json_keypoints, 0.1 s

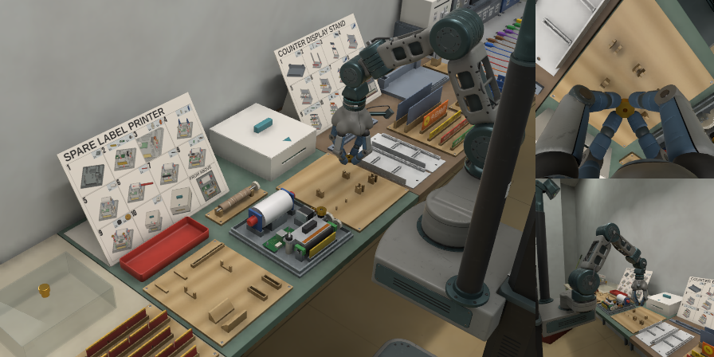R 440 -145 103, 1 -1 -100, 4 100 -1, 20, tips 0 -20 156, 21 0 156, 0 19 157, -19 0 156. Base. Camera -374 1217 1130, 51 -64 -58, -77 -64 2
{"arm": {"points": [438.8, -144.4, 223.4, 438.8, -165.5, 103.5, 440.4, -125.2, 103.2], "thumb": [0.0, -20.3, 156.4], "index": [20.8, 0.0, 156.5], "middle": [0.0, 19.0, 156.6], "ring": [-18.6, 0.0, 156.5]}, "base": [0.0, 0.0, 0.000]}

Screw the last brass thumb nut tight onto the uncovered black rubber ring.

{"arm": {"points": [431.0, -91.3, 227.3, 435.8, -103.1, 107.3, 426.6, -79.3, 107.3], "thumb": [0.0, -10.7, 151.8], "index": [5.0, 0.0, 148.7], "middle": [0.0, 2.1, 147.7], "ring": [-2.7, 0.0, 148.6]}, "base": [0.2, 0.0, 0.000]}
